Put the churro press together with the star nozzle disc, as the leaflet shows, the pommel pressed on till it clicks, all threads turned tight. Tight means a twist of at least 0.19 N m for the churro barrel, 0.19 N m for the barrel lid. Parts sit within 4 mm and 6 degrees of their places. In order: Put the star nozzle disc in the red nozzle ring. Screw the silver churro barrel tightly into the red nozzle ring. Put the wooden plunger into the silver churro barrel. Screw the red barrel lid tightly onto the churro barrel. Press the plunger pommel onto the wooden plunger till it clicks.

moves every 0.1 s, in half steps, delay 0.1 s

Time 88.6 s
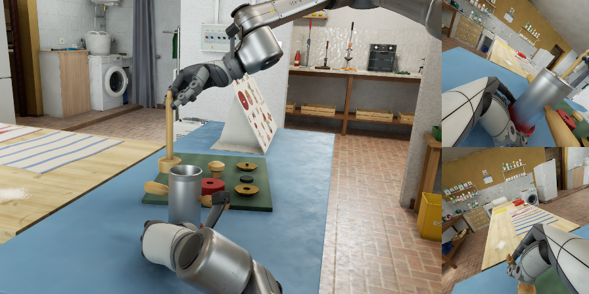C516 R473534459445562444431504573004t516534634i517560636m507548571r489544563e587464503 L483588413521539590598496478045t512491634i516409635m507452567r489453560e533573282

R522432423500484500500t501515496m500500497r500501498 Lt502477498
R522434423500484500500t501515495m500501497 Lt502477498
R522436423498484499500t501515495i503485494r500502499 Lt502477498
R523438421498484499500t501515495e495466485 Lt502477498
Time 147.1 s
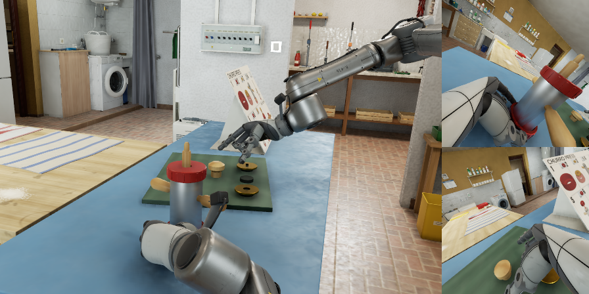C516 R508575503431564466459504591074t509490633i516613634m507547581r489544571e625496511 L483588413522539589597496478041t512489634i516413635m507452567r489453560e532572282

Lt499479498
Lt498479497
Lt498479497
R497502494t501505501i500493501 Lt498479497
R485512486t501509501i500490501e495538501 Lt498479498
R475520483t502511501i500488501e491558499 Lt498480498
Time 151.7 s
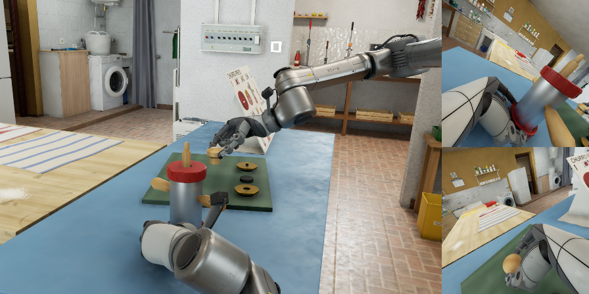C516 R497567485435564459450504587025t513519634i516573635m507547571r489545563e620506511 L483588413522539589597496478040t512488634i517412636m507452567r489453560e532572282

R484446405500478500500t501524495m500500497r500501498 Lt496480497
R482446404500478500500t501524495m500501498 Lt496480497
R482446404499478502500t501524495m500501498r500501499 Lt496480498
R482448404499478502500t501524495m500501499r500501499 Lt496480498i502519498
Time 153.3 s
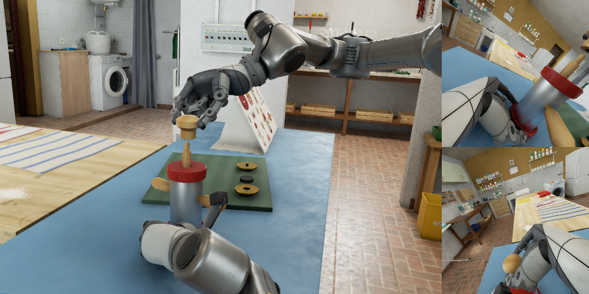C516 R485536420462564433415504552025t513519634i516573635m507548568r489546560e584509505 L483588413522539589597496478040t512488634i518413636m507452567r489453560e532572282

Rt500524494 Lt496480497
R501502498t500524495 Lt496481498
R499506497t500524495 Lt497481498
R499510497t500524495 Lt497481498i501518498
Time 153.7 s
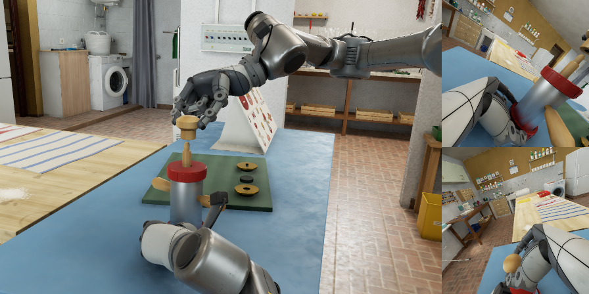C516 R485536420462564433415504552025t514520634i516573635m507548568r489546560e584510505 L483588413522539589597496478040t512488634i518413636m507452567r489453560e532572282

R501510498t500524495 Lt497481498
R501510498t500524495 Lt497481498
R501508498t500524495 Lt497477497i501522497
R502508497t500524495 Lt497477497
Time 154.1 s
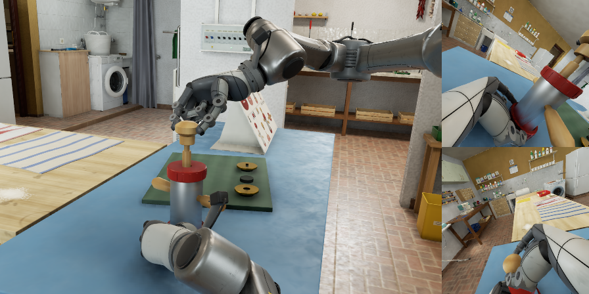C516 R484539420462564433415505552025t513519634i516573635m507548568r489546560e584511505 L483588413522539589597496478040t512488634i517413636m507452567r489453560e532572282

R502510497t499524495 Lt498477497
R504510498t499524495 Lt498478497
R504506498t499524495 Lt498478497i502521497
Rt499524494 Lt498479497
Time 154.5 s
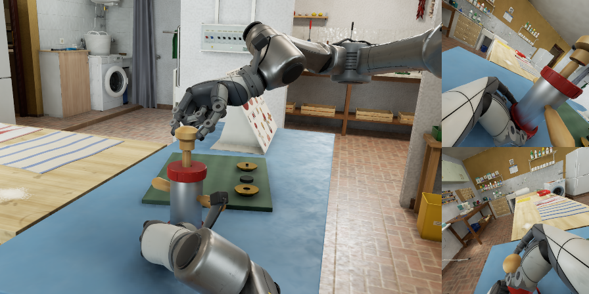C516 R485541421462564433415504552025t513519634i516573635m507548568r489546560e584513505 L483588413522539589597496478040t512488634i517413636m507452567r489453560e532572282

Rt499524494 Lt497479497i501520497
Rt499524495 Lt497479497i501520497
Rt499524495 Lt497479497
R501502498t501536489i506466486 Lt498480497
R501508498t502543485i507460482 Lt498480497i502519497
R502510497t502544484i507459481 Lt497480497
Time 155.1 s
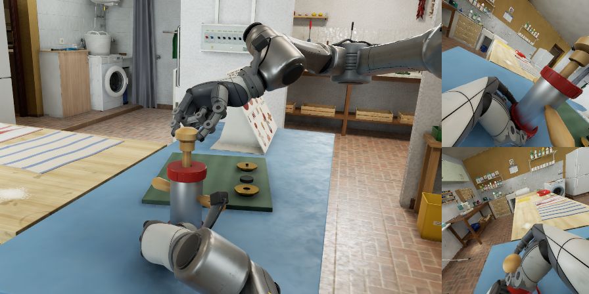C516 R484542420462564433415504552025t514520634i517573635m507548568r489546560e584513505 L483588413522539589597496478040t512488634i517413636m507452567r489453560e532572282

R502510497t502544484 Lt497480497
R501512498t502543484i506458480 Lt497480498i501520497
R501514498t502543485 Lt497480498i501521497
R501514498t502543484 Lt497480498
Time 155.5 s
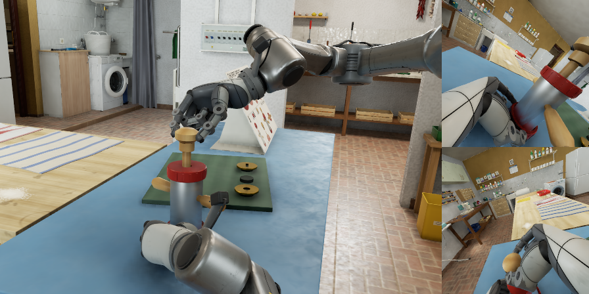C516 R485542420462563432415504552024t514521634i518573635m507548568r489546560e584514505 L483588413522539589597496478040t512488634i517412636m507452567r489453560e532572282

R499516497t502543484 Lt497480497
Rt502543484 Lt497479497i502522497
Rt505543484 Lt497479497
Rt505543484 Lt497479497
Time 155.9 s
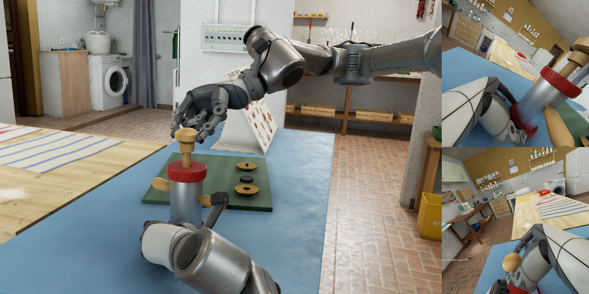C516 R485542420462563432415504552023t514521634i518574635m507548568r489546560e584514505 L483588413522539589597496478039t512487634i517412636m507452567r489453560e532572282

Rt505543484 Lt497479497
R501500498500500500500t505543484 Lt497479497
Rt505543484 Lt497479497
Rt505543484 Lt497479497i502521497
R501500498t505543484 Lt497479497
Rt505543484 Lt497479497
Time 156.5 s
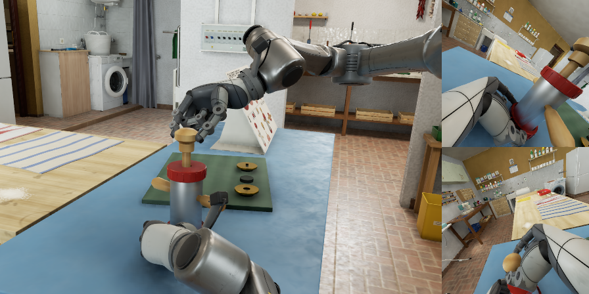C516 R485542420462563432415505552024t514521634i517574635m507548568r489546560e585514505 L483588413522539589597496478040t512488634i517413636m507452567r489453560e532572282

R502498497t505543484 Lt497479497
Rt505543484 Lt497479497
Rt505543484 Lt497479497
Rt505543484 Lt497479497
Rt503529492i504471489 Lt498486499i501514499
Rt501507499i501493499 Lt499497500i500503500
Rt500499500i500501500 Lt500501500i500499500
Ri499501500
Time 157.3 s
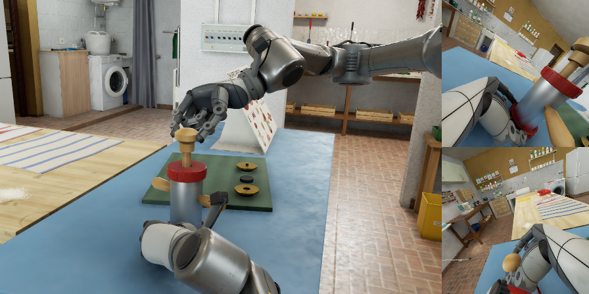C516 R485542420462563432415505552025t514520634i518574635m507548568r489546560e585513505 L483588413522539589597496478040t512488634i517412636m507452567r489453560e532572282

Lt500501500
Rt500500499i499500500 Li500499500
Rt500497500i500503500 Lt499503500i500497500
Rt499495500i499508500m500499505r500498504 Lt499508500i500491500m500501505r500502504
Rt499494500i500512499m500498508r500497507 Lt499510500i500488500m500501506r500503507
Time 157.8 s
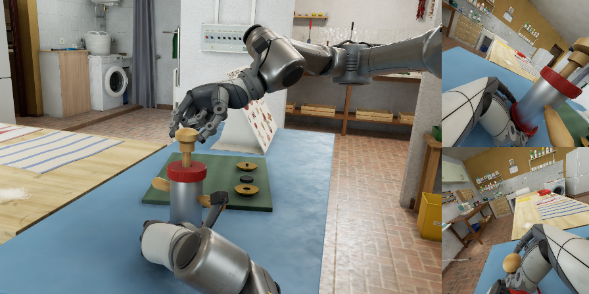C516 R485542420462563432415505552031t513516634i517579636m507548569r489546561e585514505 L483588413522539589597496477048t511493634i517407636m507452568r489454561e532572282

Rt499495500i499511499m500499509r500497507 Lt498511500i499488500m500499508r500503507
Ri500506500m500500507r500499506 Li499492500m500500507r500501506
Rr500500504 Lm500500506r500500504
Rm500500503r500500503 Lm500501504r500500503
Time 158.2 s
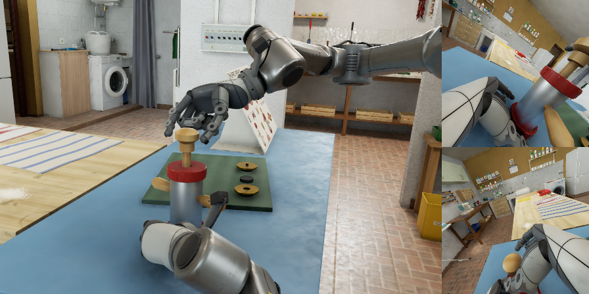C516 R485542420462563432415505552041t512511634i516590635m507547578r489543569e585514505 L483588413522539589597496477064t510504634i516394636m507452577r489456569e532572282

Rt500501500r500500502
R503496502 L500498488r500500501
R511492516 L494496462r500500501
R518484529 L489492436
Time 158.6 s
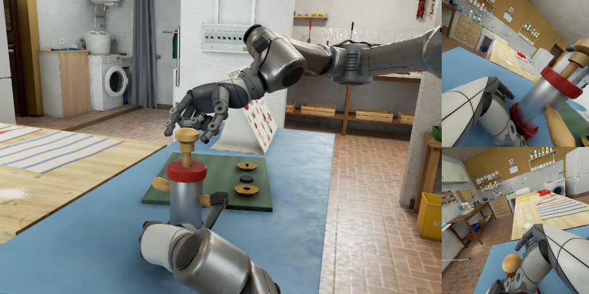C516 R485541422462563432415505552040t512512634i517589635m507547580r489543571e586512506 L482588410522539589597496478065t510504634i516394636m507453580r489456571e532571279

R524470537 L486484420
R529458542502500501500 L484474416
R529454545 L485462422
R526458543 L488452430
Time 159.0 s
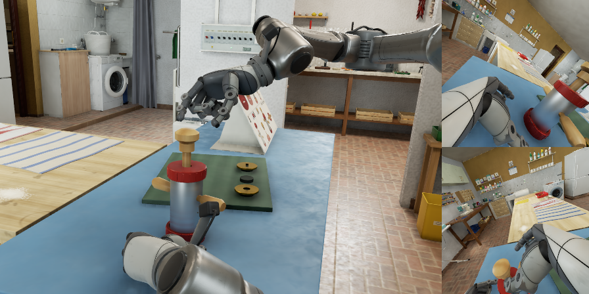C516 R490535430462563433415504552040t512512634i517589635m507547580r489543571e594504509 L479584395522539589597496478065t510504634i516394636m507453580r489456571e532566267

R521464535 L488454442e479446444
R516474523 L490464457e483456458
R507488511 L497480477e490476478
R502496501 L501494491
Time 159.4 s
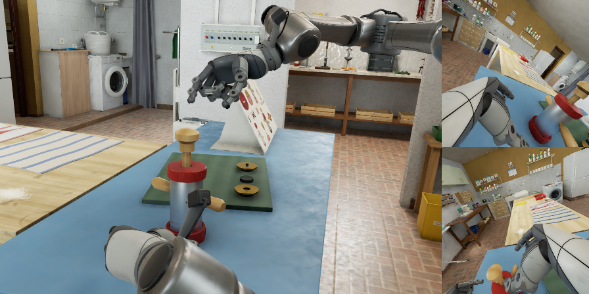C516 R494528437462563433415504552040t512512634i517589635m507547580r489543571e604493511 L477575383522539589597496478065t510504634i516394636m507453580r489456571e529556253

hold
hold
R504498498
hold
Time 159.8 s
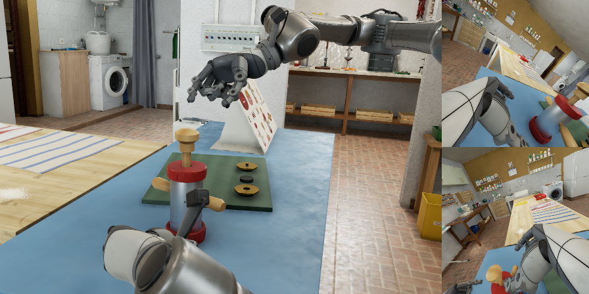C516 R494528437462563433415504552040t512512634i517589635m507547580r489543571e604493511 L477575383522539589597496478065t510504634i516394636m507453580r489456571e529555253

R504498498
R504500498
hold
hold
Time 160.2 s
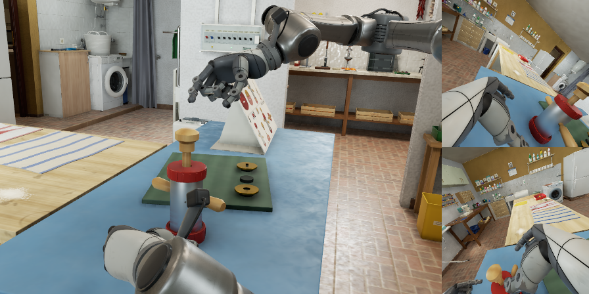C516 R494529437462563433415504552040t512512634i517589635m507547580r489543571e604493511 L477575383522539589597496478065t510504634i516394636m507453580r489456571e529555253

hold
hold
hold
hold
